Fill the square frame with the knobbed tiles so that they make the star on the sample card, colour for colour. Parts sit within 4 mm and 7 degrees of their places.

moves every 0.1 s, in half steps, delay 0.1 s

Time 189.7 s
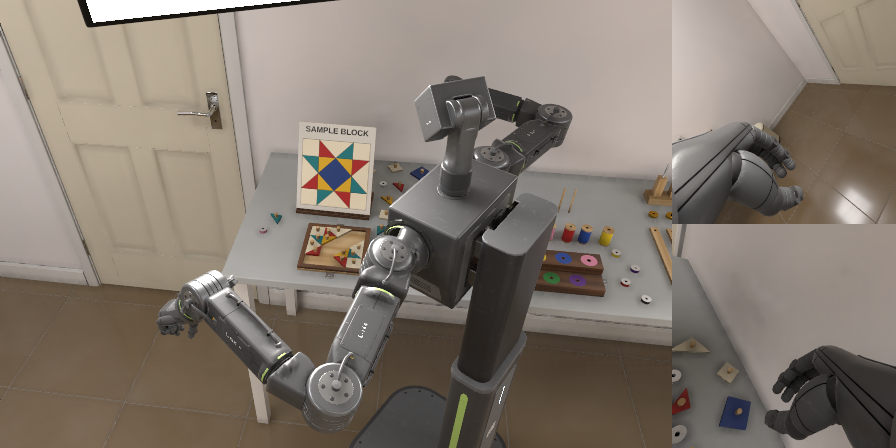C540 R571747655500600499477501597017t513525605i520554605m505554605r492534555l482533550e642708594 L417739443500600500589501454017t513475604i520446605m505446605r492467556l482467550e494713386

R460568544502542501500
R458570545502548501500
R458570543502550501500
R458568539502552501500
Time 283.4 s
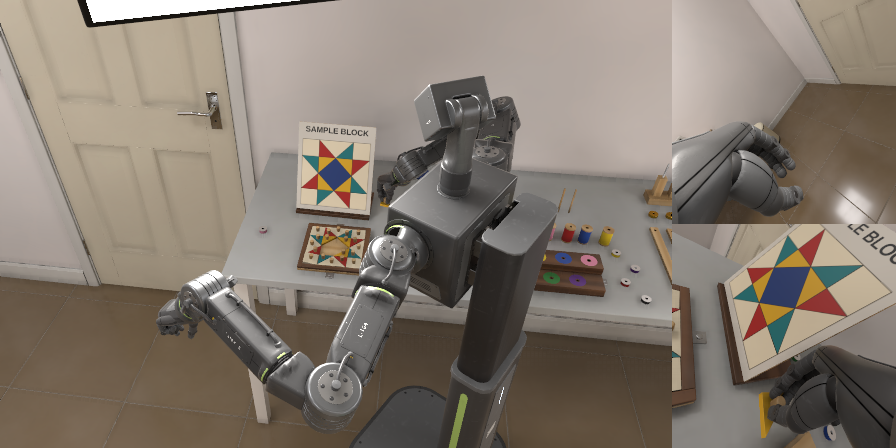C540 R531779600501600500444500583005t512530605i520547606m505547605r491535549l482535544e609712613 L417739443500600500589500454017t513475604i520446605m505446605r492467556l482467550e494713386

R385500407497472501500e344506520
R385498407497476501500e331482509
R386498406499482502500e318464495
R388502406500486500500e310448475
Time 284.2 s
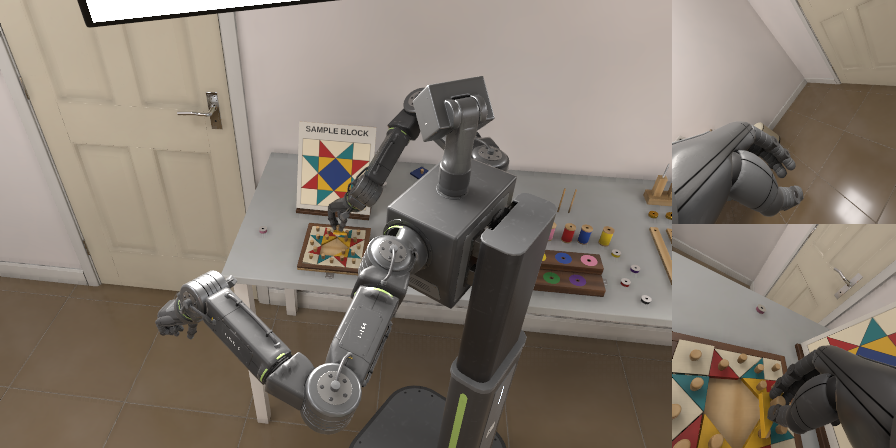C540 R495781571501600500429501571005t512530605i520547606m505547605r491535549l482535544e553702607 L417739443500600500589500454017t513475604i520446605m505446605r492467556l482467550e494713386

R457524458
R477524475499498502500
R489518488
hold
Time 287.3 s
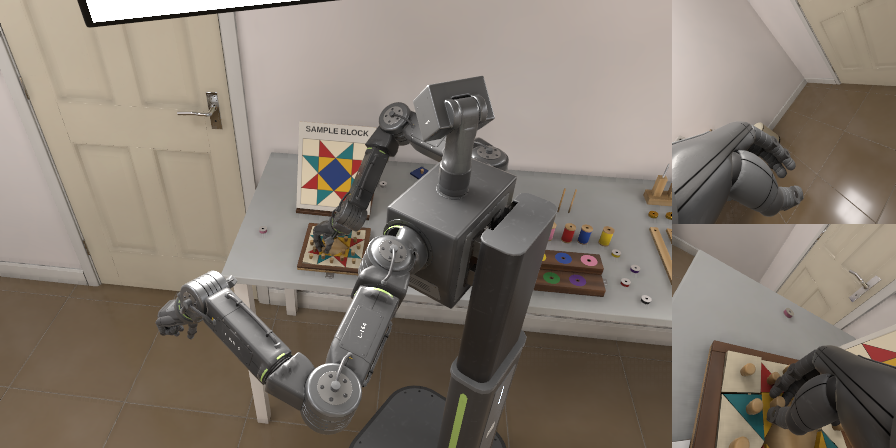C540 R487794565500600500429500571008t512528605i520548606m505549606r491535549l482535544e542710600 L417739443500600500589500454017t513475604i520446605m505446605r492467556l482467550e494713386

Rt500495499i500507499m500506499r500500502l500499502
Rt501495499i500508499m500504499r500498503l500499503
Rt501497500i500509500
Rt501500500r500499503l500500502
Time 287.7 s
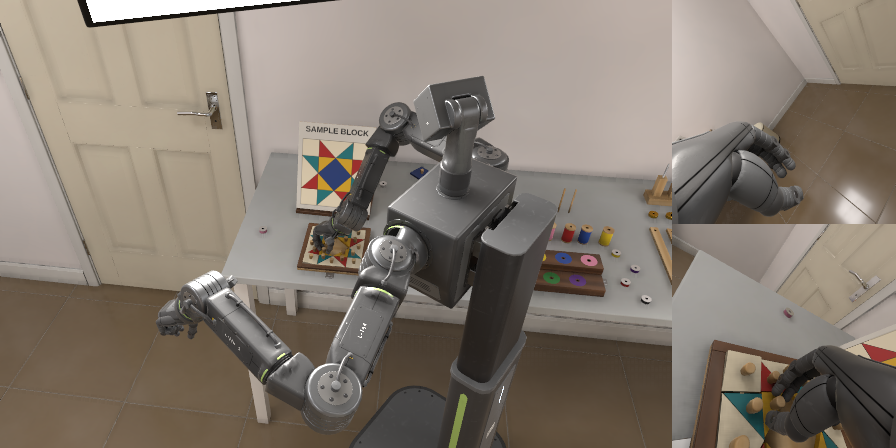C540 R488793565500600501429499571018t513523604i519553604m505554605r491533552l482534547e542710600 L417739443500600500589501454017t513475604i520446605m505446605r492467556l482467550e494713386

R502496501t500501500i500506501
R500488500l500500501
R501472498i501504501r500500502l500500501
R501454498500498500500i501502501e501460503 Le500502500
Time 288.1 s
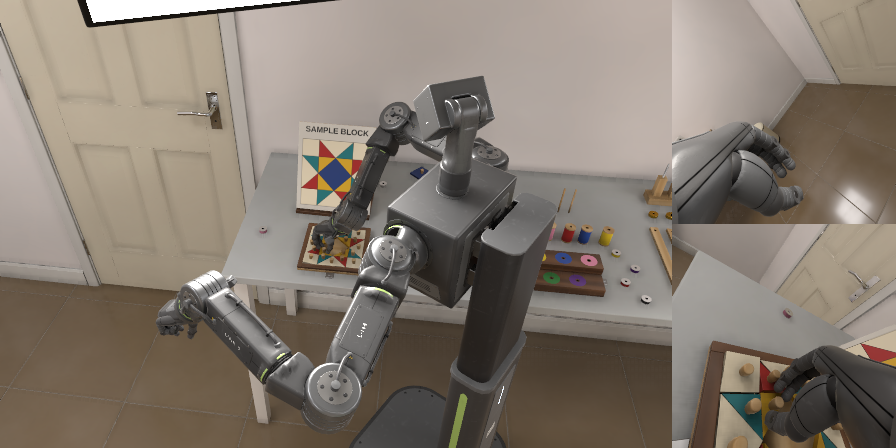C540 R487791564500600500429500571020t513524604i520558605m505554605r491533554l481534548e542709600 L417739443500600500589500454017t513475604i520446605m505446605r492467556l482467550e494713386

R499444496500492500500i501499500l501500501e502448501
R494446494500480500500i500496500e504442501
R487456487500468500500
R482470484500458500500i500497500
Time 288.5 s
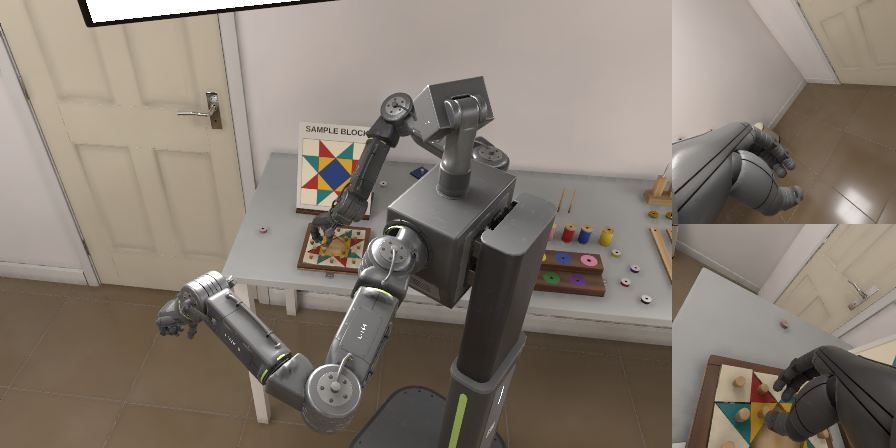C540 R486784563500600501423499564018t513524604i520556605m505554605r491533555l482534549e543701601 L417739443500600500589501454017t513475604i520446605m505446605r492467556l482467550e494713386

R479482480500454500500l500499501
R477490480500450500500i500499500
R477494480498450499500e504484501
R477498480498450499500e501484498
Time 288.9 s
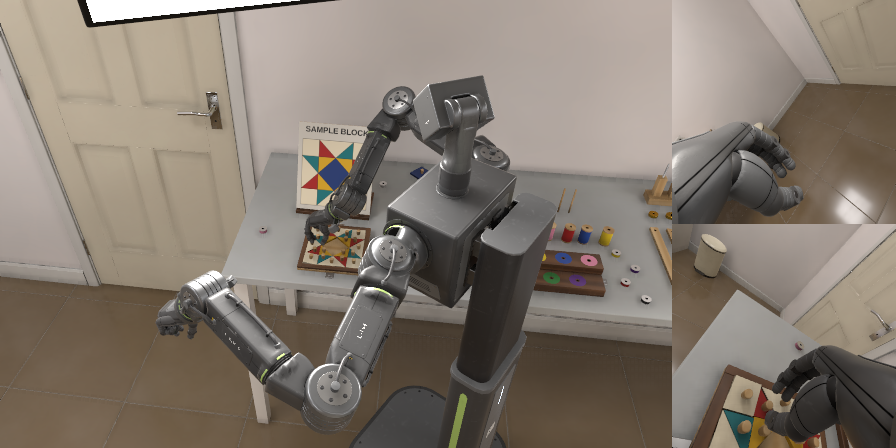C540 R482782560500600501409500542017t513524604i520554605m505554605r491533555l482533550e544698601 L417739443500600500589500454017t513475604i520446605m505446605r492467556l482467550e494713386

R478504482497454501500e499490497
R482514484499460502500
R489520490499470502500
R494524494
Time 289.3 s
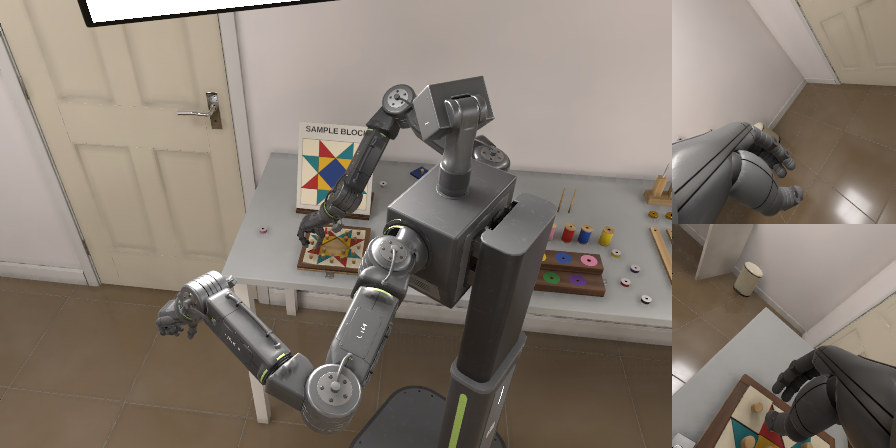C540 R479783557500600500402500519017t513524604i520554605m505554605r491533555l482533550e543697600 L417739443500600500589501454017t513475604i520446605m505446605r492467556l482467550e494713386

R499520497500490500500
R501512498500496500500
hold
hold
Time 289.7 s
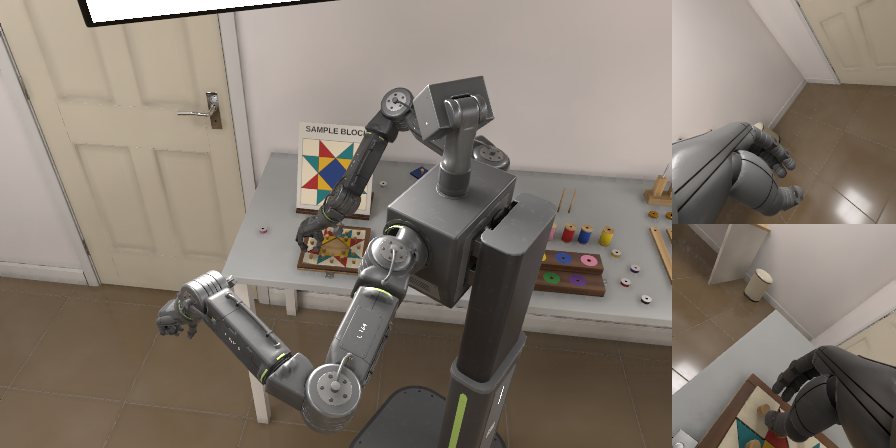C540 R478786557500600500401500515017t513524604i520554605m505554605r491533555l482533550e543699600 L417739443500600500589501454017t513475604i520446605m505446605r492467556l482467550e494713386

hold
hold
R504508501
R503518503
R503528503
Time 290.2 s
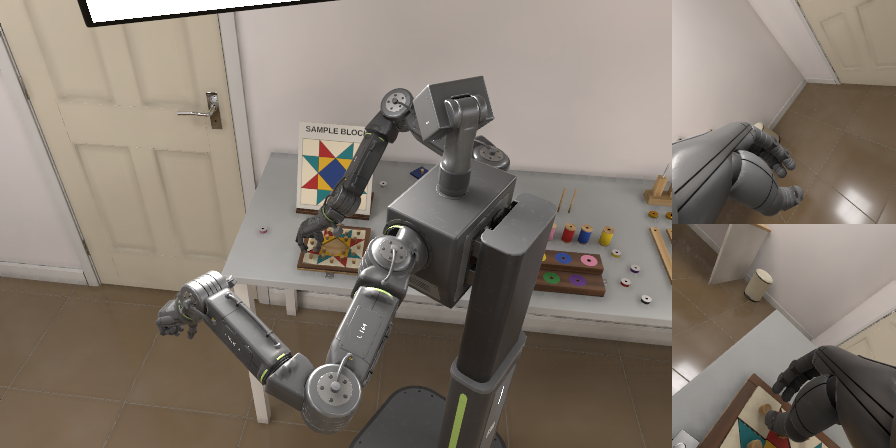C540 R478787557500600500401500515017t513524604i520554605m505554605r491533555l482533550e543700600 L417739443500600500589501454017t513475604i520446605m505446605r492467556l482467550e494713386

R501532503
R502530501
R502522501499500502500
R504514499
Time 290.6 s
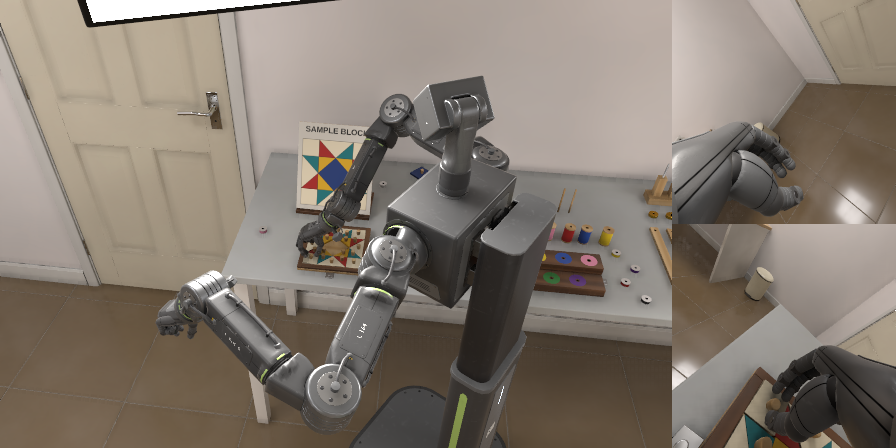C540 R478792557500600500401500515017t513524604i520554605m505554605r491533555l482533550e542704600 L417739443500600500589500454017t513475604i520446605m505446605r492467556l482467550e494713386

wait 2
R502500501
hold
R502498501
Rt500504500i500495500m500496500
